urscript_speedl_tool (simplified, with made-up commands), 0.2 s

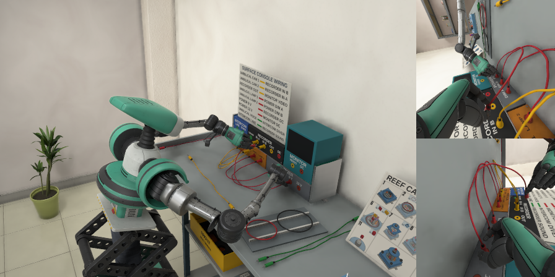R 348 909 1421, 63 70 33, -47 1 88, 11, tips 14 29 124, 15 66 125, 7 43 69, -10 42 60, -22 40 55. L 204 796 1577, 80 50 32, -37 0 93, 1, tips 9 -35 124, 16 -57 126, 6 -45 63, -10 -43 56, -22 -42 51. Base. Camera 948, 0 43 90, 100 0 0

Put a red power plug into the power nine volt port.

right: speedl(in_tool([0.004, -0.001, -0.002, 0.00, 0.00, 0.00]), a=5)
right: rq_move(228)
right: set_thumb([0.000, 0.000, 0.000])
right: set_index([0.000, 0.000, 0.000])
right: set_middle([-0.005, 0.006, 0.018])
right: set_ring([0.000, -0.010, 0.019])
right: set_little([0.003, -0.006, 0.015])
left: speedl(in_tool([0.000, 0.000, 0.000, 0.00, 0.00, 0.00]), a=5)
left: rq_move(253)
left: set_thumb([0.000, 0.000, 0.000])
left: set_index([0.000, 0.000, 0.000])
left: set_middle([0.000, 0.000, 0.000])
left: set_ring([0.000, 0.000, 0.000])
left: set_little([0.000, 0.000, 0.000])
set_base([0.000, 0.000, 0.00])
